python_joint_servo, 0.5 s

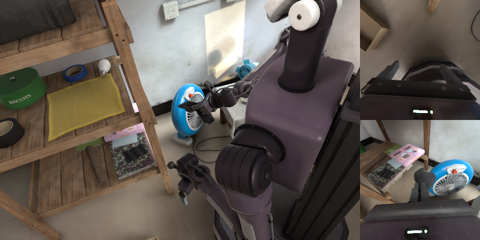R joints 60 65 -105 125 18 -55 -102, 502 -178 471, 83 8 -56, 9 -100 0, 4. L joints -20 8 -20 114 6 -92 16, 322 134 309, 0 0 -100, 0 -100 0, 110. Torso joints 309. Base. Camera -37 508 1285, 48 -51 -71, -80 -58 -13
right.servo_j([1.044, 1.143, -1.832, 2.189, 0.315, -0.952, -1.785])
right.gripper.move(0.004)
left.servo_j([-0.357, 0.145, -0.355, 1.997, 0.101, -1.614, 0.281])
left.gripper.move(0.110)
torso.move(0.309)
base.move(0.000, 0.000, 0.000)

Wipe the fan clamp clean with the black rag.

right.servo_j([1.044, 1.141, -1.830, 2.187, 0.312, -0.953, -1.782])
right.gripper.move(0.001)
left.servo_j([-0.356, 0.143, -0.354, 1.995, 0.100, -1.614, 0.280])
base.move(-0.139, -0.054, -0.044)
